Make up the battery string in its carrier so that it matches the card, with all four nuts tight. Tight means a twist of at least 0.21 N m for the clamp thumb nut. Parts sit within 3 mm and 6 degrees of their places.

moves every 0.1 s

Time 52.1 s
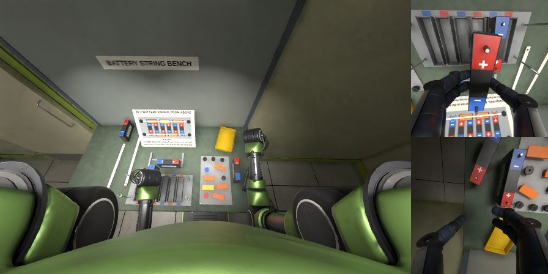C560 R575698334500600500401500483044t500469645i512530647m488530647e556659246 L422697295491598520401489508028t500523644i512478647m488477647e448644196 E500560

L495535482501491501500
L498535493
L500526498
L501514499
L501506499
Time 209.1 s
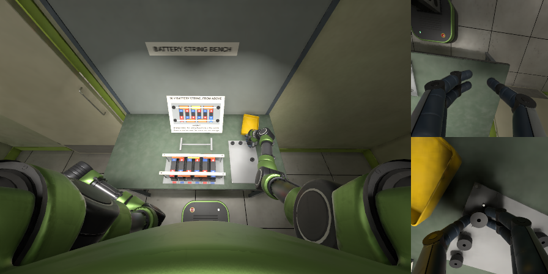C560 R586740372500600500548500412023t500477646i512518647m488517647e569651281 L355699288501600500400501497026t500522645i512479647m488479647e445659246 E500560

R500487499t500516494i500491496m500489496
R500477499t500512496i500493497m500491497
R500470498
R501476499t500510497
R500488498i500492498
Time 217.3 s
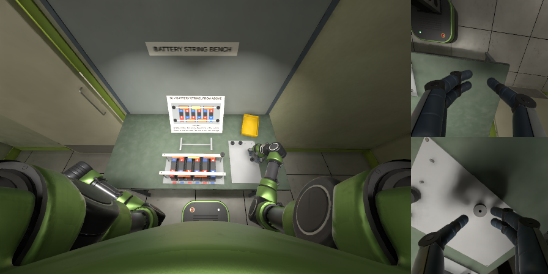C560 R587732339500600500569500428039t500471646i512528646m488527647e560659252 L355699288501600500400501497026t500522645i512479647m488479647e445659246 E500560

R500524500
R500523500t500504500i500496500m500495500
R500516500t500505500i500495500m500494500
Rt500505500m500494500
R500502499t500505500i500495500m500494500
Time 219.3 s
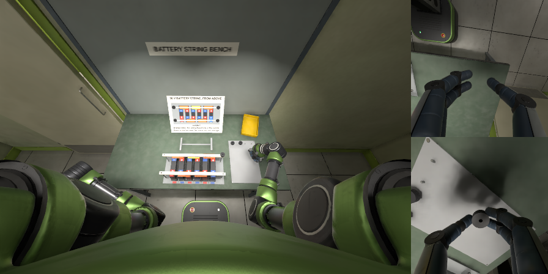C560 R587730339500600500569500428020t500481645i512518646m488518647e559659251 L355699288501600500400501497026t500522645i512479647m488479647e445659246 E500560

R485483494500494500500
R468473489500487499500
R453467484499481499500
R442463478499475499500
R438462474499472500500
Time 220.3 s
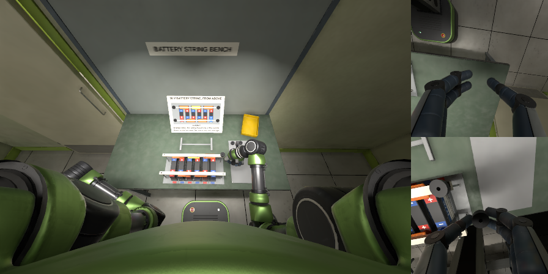C560 R541701318504600500600496494020t500481645i512518646m488518647e556658232 L355699289501600500400501497026t500522645i512479647m488479647e445659246 E500560

R452476456500470500500
R464490464499476501500
R476505474499483501500
R488514486499490501500
R496517494
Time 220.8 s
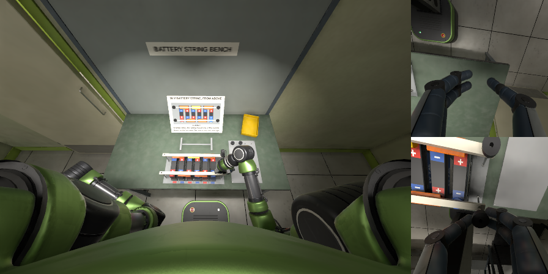C560 R528699306504600502597496523020t500481645i512518646m488518647e560657226 L355699289501600500400501497026t500522645i512479647m488479647e445659247 E500560

R500513498
R500509499
hold
hold
R501500499
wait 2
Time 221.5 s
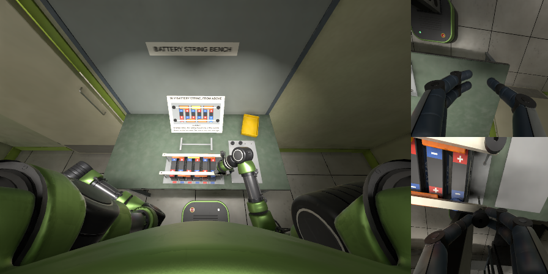C560 R528703306503600501597496524020t500481645i512518646m488518647e560657225 L355699289501600500400501497026t500522645i512479647m488479647e445659246 E500560

hold
R501502500
R502504500
R502507500
R501509499
R501511499
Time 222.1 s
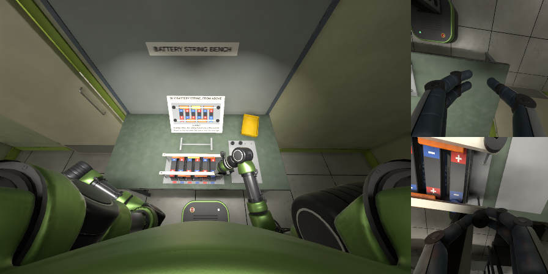C560 R528706306503600501597496524020t500481645i512518646m488518647e560657225 L355699289501600500400501497026t500522645i512479647m488479647e445659246 E500560

R501511499500503500500
R501507499500517500500
R500503500500533500500
R501501500500545500500
R501500500500549500500
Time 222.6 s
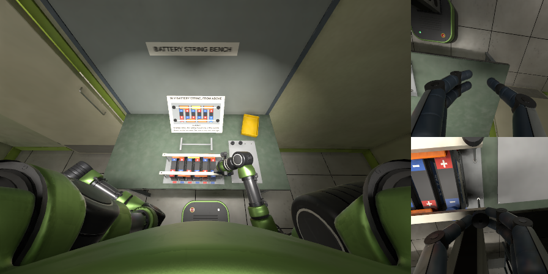C560 R528708306504600499600496492020t500481645i512518646m488518647e562656221 L355699289501600500400501497026t500522645i512479647m488479647e445659246 E500560

R501500500501549500500
R501500500501549500500
R501501500501549500500
R501500500501546501500
R501500500501532501500t500515495m500486495
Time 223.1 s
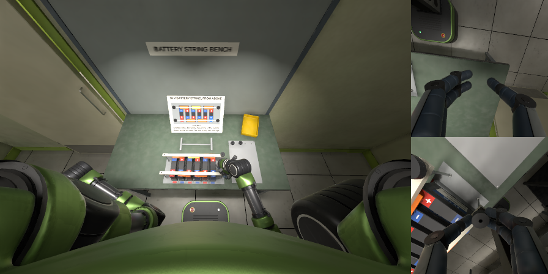C560 R529708306503600497566496425020t500481645i512518646m488518647e568653214 L355699289501600500400501497026t500522645i512479647m488479647e445659246 E500560

hold
R501500500501505500500
hold
hold
Rt500511497i500490497m500489497
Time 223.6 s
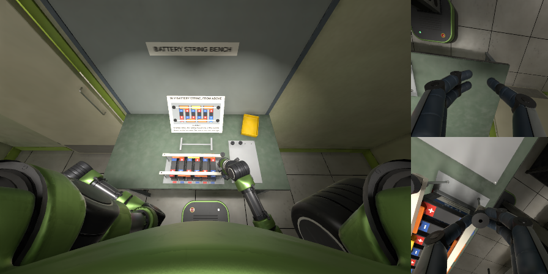C560 R529708307502600498555497417022t500480645i512519646m488518647e569652213 L355699289501600500400501497026t500522645i512479647m488479647e445659247 E500560

Rt500504499i500497499m500496499
Rt500499500i500501500m500501500
Rt500498500i500502500m500502500
Rt500497500i500503500m500503500
Rt500496500i500504500m500504500
Rt500494500i500506500m500508499
Rm500506499
R500500499
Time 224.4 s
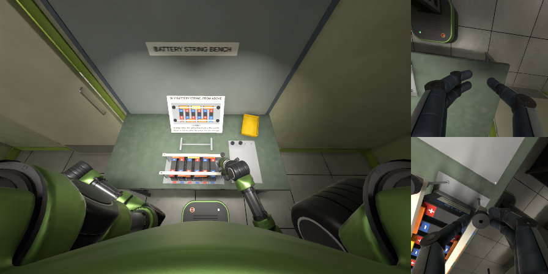C560 R529709306502600498555497417036t500473645i512525646m488526646e569652213 L355699289501600500400501497026t500522645i512479647m488479647e445659246 E500560

Rm500501500
R500498499i500501500
R501489499
R502479501t500499500i500502500m500501500
R505474508500502500500
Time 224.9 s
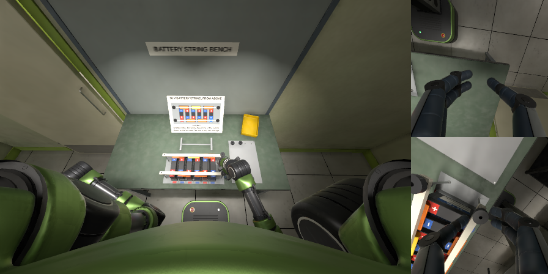C560 R529704307502600498555497417039t500472645i512527646m488528646e569652213 L355699289501600500400501497026t500522645i512479647m488479647e445659246 E500560

R511475518500504500500t500499500i500501500
R521483536500507500500
R530493553500509500500
R537506564500509500500
R541515567501508500500
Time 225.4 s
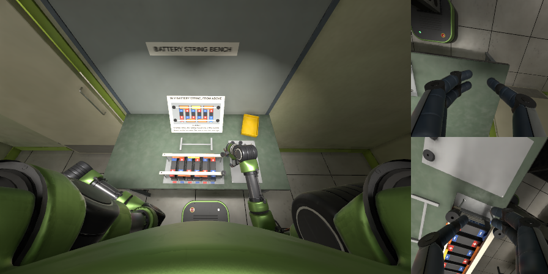C560 R540700327501600497545497411040t500471645i512528646m488528646e560657226 L355699289501600500400501497026t500522645i512479647m488479647e445659247 E500560

R543522566
R544527564502503500500
R544530563502500500500
R544531562502499500500
R542530563502497500500
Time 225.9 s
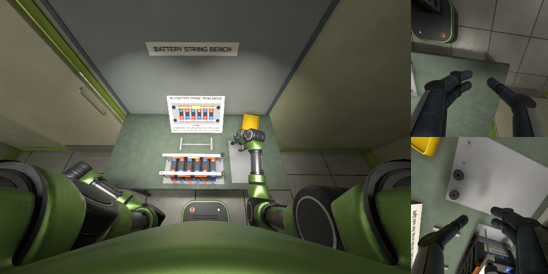C560 R560713356500600498543499410040t500471645i512528647m488528646e557659252 L355699289501600500400501497026t500522645i512479647m488479647e445659246 E500560

R539531561502496500500
R530533550502496500500
R521535535502496500500
R511531518
R504524506501499499500
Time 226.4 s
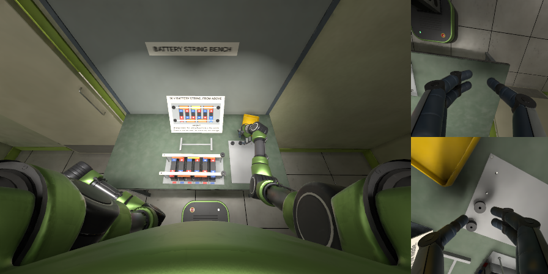C560 R571727373499600500548500412040t500471645i512528646m488528646e562654274 L355699288500600500400500497026t500522645i512479647m488479647e445659245 E500560

R500515500
R499509499
hold
hold
hold
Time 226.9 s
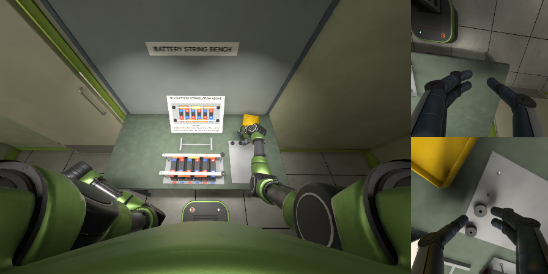C560 R571731374500600500548500412040t500471645i512528646m488528646e563653276 L355699288501600500400501497026t500522645i512479647m488479647e445659246 E500560

hold
hold
R500509498
R499519498
R499525499
R500523499t500504500i500496500m500496500
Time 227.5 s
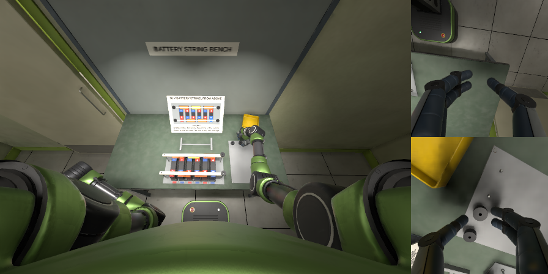C560 R570735374500600500548500412040t500471645i512528646m488528646e563653278 L355699288501600500400501497026t500522645i512479647m488479647e445659246 E500560

R500515500t500505500i500495500
R501507499i500495500m500496500
R500502499t500505500i500495500m500496500
Rt500504500i500495500m500496500
Rt500504500i500495500m500496500
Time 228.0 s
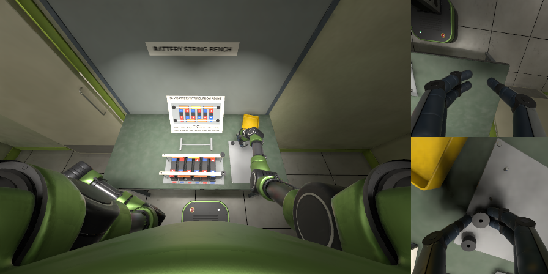C560 R570741374500600500548500412027t500478645i512521647m488522646e563652279 L355699288501600500400501497026t500522645i512479647m488479647e445659246 E500560

Rt500504500i500495500m500496500
Rt500499500i500501500m500496500
R500497499t500503499i500498499m500499500
R501493499t500509496i500493497m500495498
R501487499t500513495i500490497m500493497
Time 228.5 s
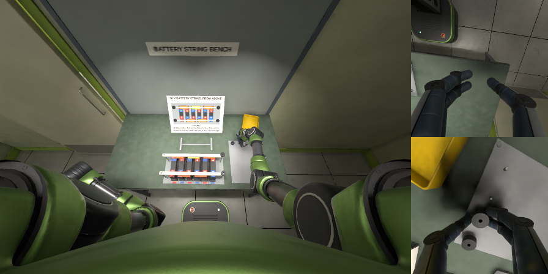C560 R570740374500600500548500412023t500480645i512519646m488520647e563652279 L355699288501600500400501497026t500522645i512479647m488479647e445659246 E500560

R501477499t500511496m500492497
R500470499
R500476499
R500488498m500492498
hold
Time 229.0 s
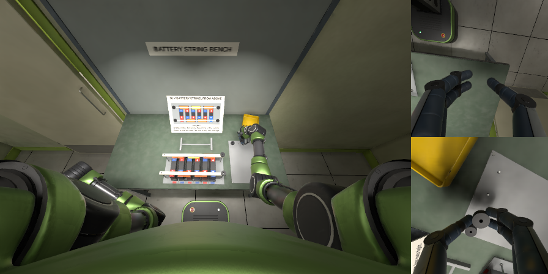C560 R570731374500600500548500412022t500481644i512519646m488520646e562654276 L355699288501600500400501497026t500522645i512479647m488479647e445659246 E500560

hold
Rt500509497
R499498499500499501500
R491492498500497501500
R480485495500493500500
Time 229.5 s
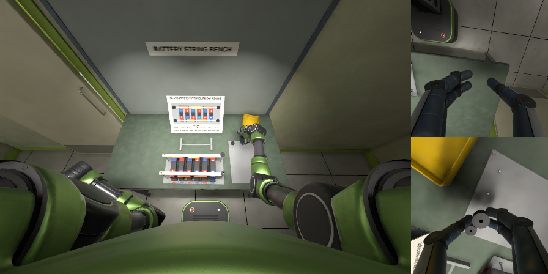C560 R570730373500600500548500413022t500481644i512519646m488520646e562654275 L355699288501600500400501497026t500522645i512479647m488479647e445659246 E500560

R461479491500486500500
R443475487500480500500
R429475483499475500500
R424475481499472500500t500511497i500490497m500491497
R422476479499470500500t500512496i500489496m500490496
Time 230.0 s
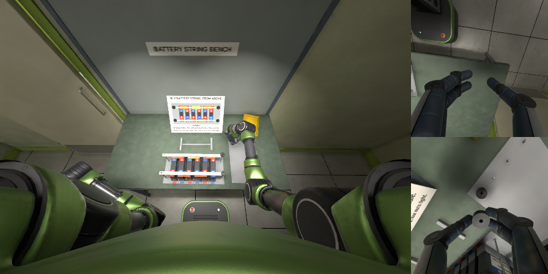C560 R544720368501600500573499432022t500481644i512519646m488520646e556655270 L355699288500600500400500497026t500522645i512479647m488479647e445659246 E500560

R422477478500470500500t500514495i500487496m500488496
R421478477499469500500
R421479475499469500500m500489496
R421478475499468500500i500488496
R422479475499468500500
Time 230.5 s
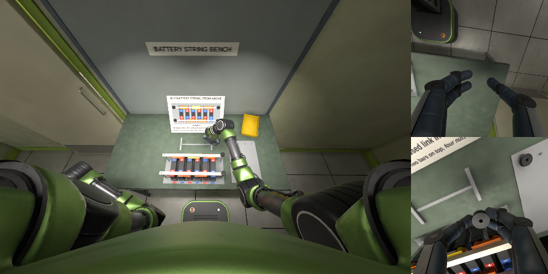C560 R509710359502600500596498473021t500481644i512518646m488519646e549655271 L355699288501600500400501497026t500522645i512479647m488479647e445659246 E500560

R422479474499468500500
R422480474500468501500
R421481474500468501500
R421481475500468500500
R421482475499468500500
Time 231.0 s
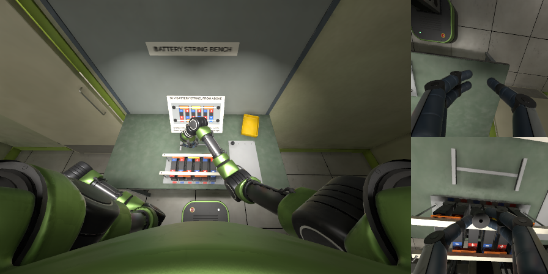C560 R473701348503600501597497523021t500481644i512518646m488519646e535650278 L355699288501600500400501497026t500522645i512479647m488479647e446659246 E500560

R421483476499468500500
R422485477500469500500
R427488479500472500500
R442498483500478500500
R459509488500484501500
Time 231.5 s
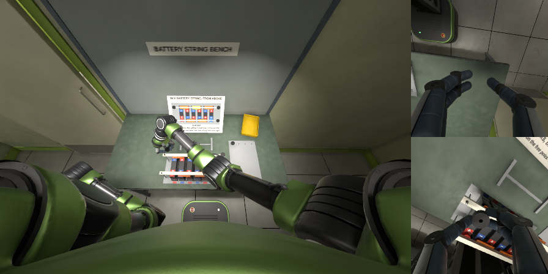C560 R440696339504600502577495563021t500481644i512518646m488519646e513636288 L355699288501600500400501497026t500522645i512479647m488479647e446659246 E500560

R479516493
R492517497500496501500
R500514499
R501509500t500509498i500491497m500493498
hold
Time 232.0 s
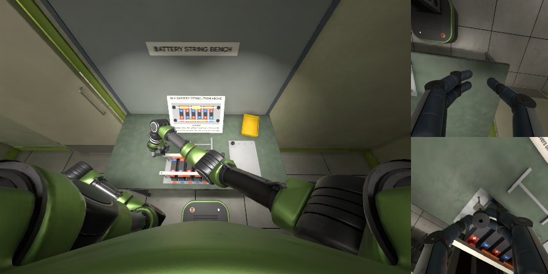C560 R434703337503600502572496569021t500481645i512518646m488519646e507631290 L355699288501600500400501497026t500522645i512479647m488479647e446659246 E500560

hold
hold
hold
R502499498
hold
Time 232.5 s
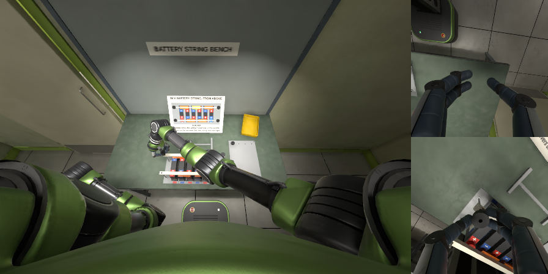C560 R434703337503600503572496569022t500480645i512518646m488519646e508631290 L355699288501600500400501497026t500522645i512479647m488479647e446659246 E500560

hold
hold
hold
R502501499
R503503499500501501500
R503506499
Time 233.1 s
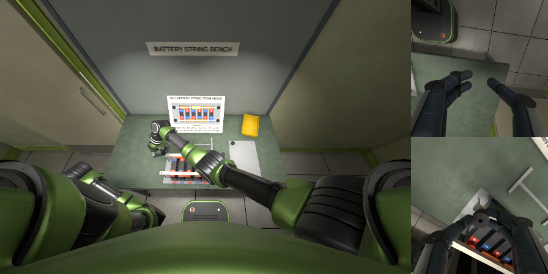C560 R434704337503600502572496569022t500480645i512518646m488519646e508631290 L355699288501600500400501497026t500522645i512479647m488479647e446659246 E500560

R502508499
R502510499
R501510499501502500500
R501507499501517500500
R501503499501533500500
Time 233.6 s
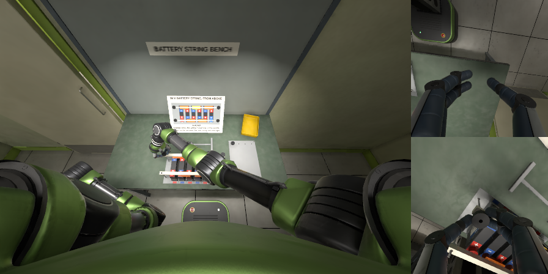C560 R435708337503600503580496560022t500480645i512518646m488520646e509632290 L355699288501600500400501497026t500522645i512479647m488479647e446659246 E500560

R501500500500544501500i500492497
R501500500500548501500t500511496i500491497m500491497
R501500500500549501500t500513495i500489496m500490497
R501500500500550500500t500515494i500488496m500489496
R502500500501549500500
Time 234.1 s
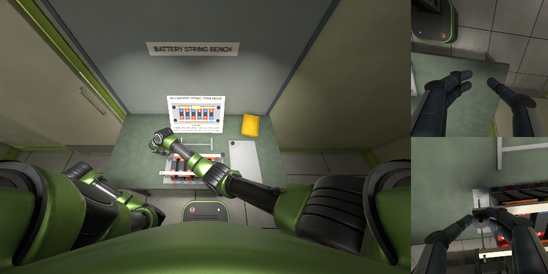C560 R434709338504600499599496490021t500481645i512518646m488519646e515641281 L355699288501600500400501497026t500522645i512479647m488479647e446659246 E500560

R502500500501546500500t500514495
R501499499501532501500
hold
hold
Rt500509497i500492497m500493498
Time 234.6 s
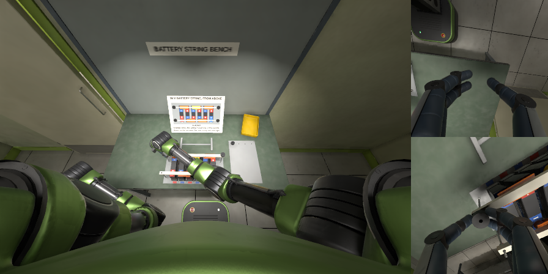C560 R434709338503600499590497456021t500481645i512518646m488519646e516644277 L355699288501600500400501497026t500522645i512479647m488479647e446659246 E500560

hold
Rt500507498i500494498m500494498
Rt500502499i500497499m500498499
Rt500499500i500501500m500501500
Rt500498500i500502500m500502500
R501500499t500497500i500503500m500503500
Rt500496500i500504500m500504500
Rt500494500i500506500m500505500
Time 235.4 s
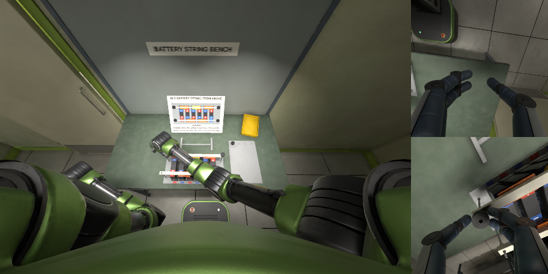C560 R434709338503600499590497456029t500477645i512522646m488523646e516643277 L355699288501600500400501497026t500522645i512479647m488479647e446659246 E500560

hold
hold
hold
R501497499
R502488499
R503479499t500499500i500501500m500501500
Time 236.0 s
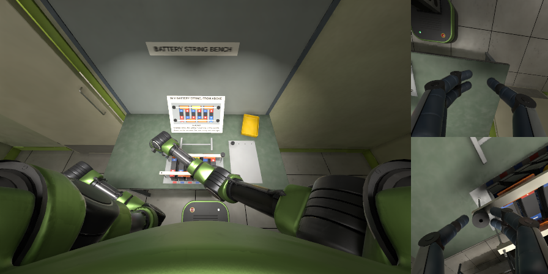C560 R434708338503600499590497456038t500472645i512527646m488527646e516644277 L355699288501600500400501497026t500522645i512479647m488479647e446659246 E500560

R511473501500501499500
R522474504
R542485510500501500500
R559497516500502501500
R573507520500503501500
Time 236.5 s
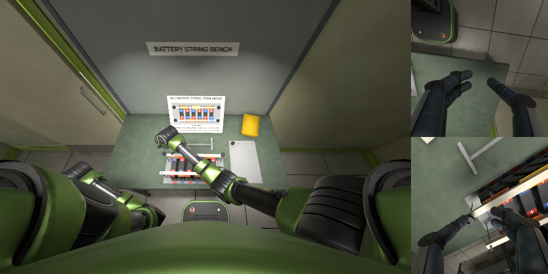C560 R447699341503600499589497454039t500471645i512528646m488528646e525648275 L355699288501600500400501497026t500522645i512479647m488479647e446659246 E500560

R578510521500504500500
R579511522500505500500
R579512522500505500500
R578512523501506500500
R578513523501507500500
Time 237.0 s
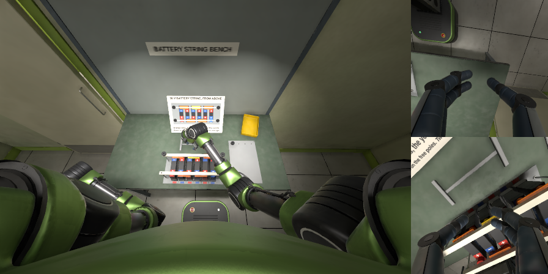C560 R478704350501600499586498449039t500471645i512528646m488528646e541654269 L355699288501600500400501497026t500522645i512479647m488479647e445659246 E500560

R578514523501508500500
R579515523500508500500
R579516523500508500500
R579516522500509500500
R578517522501509500500
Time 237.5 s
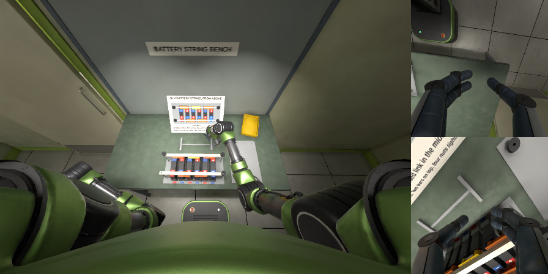C560 R513711361500600499579499439039t500471645i512528646m488528646e551656268 L355699288501600500400501497026t500522645i512479647m488479647e445659246 E500560

R577517523501508500500
R576519522501508499500
R573521521501507499500
R559526516501506499500
R542529512501504500500
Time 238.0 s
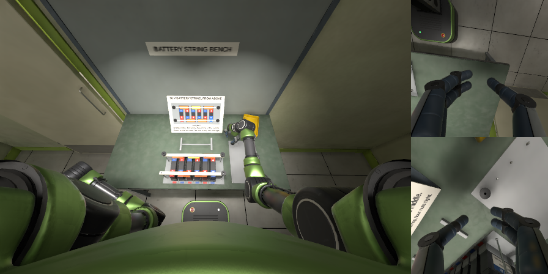C560 R549721372500600500570500429039t500471645i512528646m488528646e558655273 L355699288501600500400501497026t500522645i512479647m488479647e445659246 E500560

R522528506
R509522502
R502514499
R500508499
R500504499
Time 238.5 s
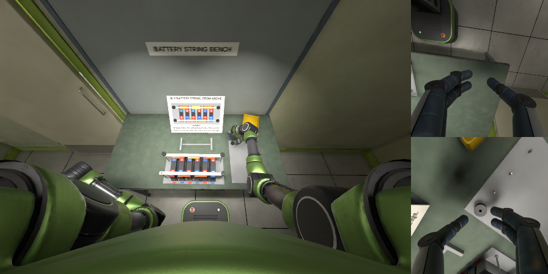C560 R555730373500600500569500428039t500471645i512528646m488528646e559653277 L355699288501600500400501497026t500522645i512479647m488479647e445659246 E500560

hold
hold
hold
R500509498
R500518498499500500500
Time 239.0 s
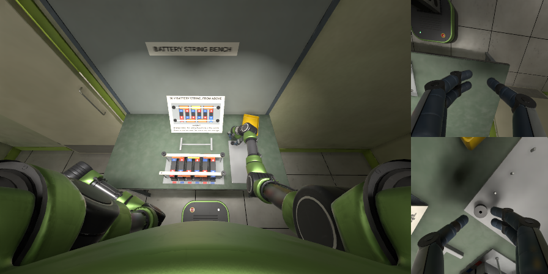C560 R555733373500600500569500427039t500471645i512528646m488528646e559653277 L355699288501600500400501497026t500522645i512479647m488479647e445659246 E500560

R500524498
R500522499t500503500i500496500m500497500
R500515499t500504500i500495500m500496500
R501508499t500504500
Rt500504500i500495500m500496500
